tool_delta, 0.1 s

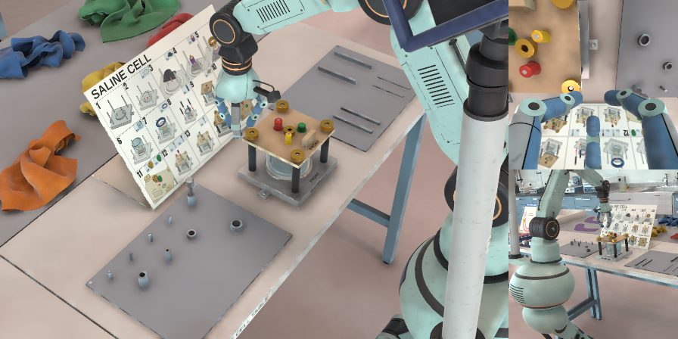R -38 927 1075, 1 100 0, -91 1 -41, 32, tips 0 -24 147, 21 12 147, -20 12 146. Base. Camera 1100, 0 70 71, 100 1 0

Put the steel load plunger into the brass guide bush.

R507550514499500500499t500500500i500500500m500500500 B500500500
